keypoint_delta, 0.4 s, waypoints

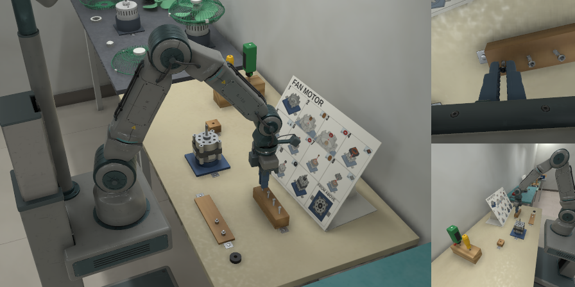R 134 1043 1230, 0 100 0, 24 0 -97, 8. Base. Camera 1112, -1 59 81, 100 1 0

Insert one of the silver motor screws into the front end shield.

R498460501502500492498500507 B500500500
